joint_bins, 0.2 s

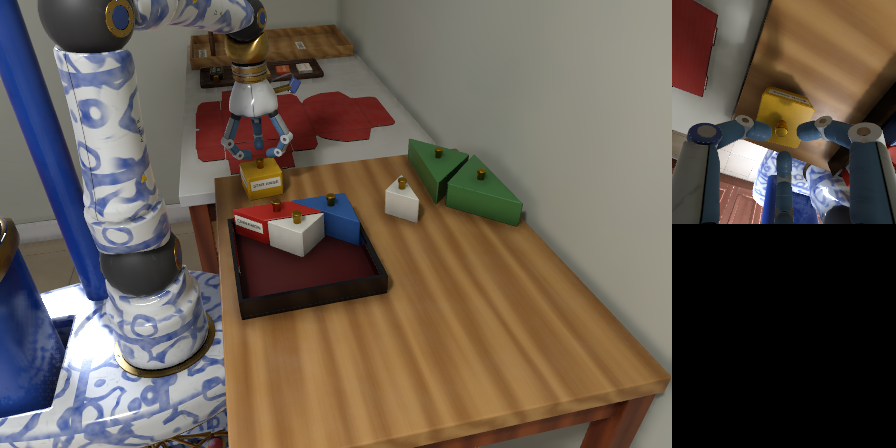R joints -85 -6 -31 114 -3 70 150, 262 258 938, 0 0 -100, -9 -100 0, 32, tips 0 -24 133, 21 12 133, -21 12 132. Torso joints 364. Base. Camera 208 -649 1384, 18 81 -56, 97 -23 -2

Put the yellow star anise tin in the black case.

128 130 129 131 129 123 128 40 128 131 128 126 126 128 131 126 129 128 128 128 128
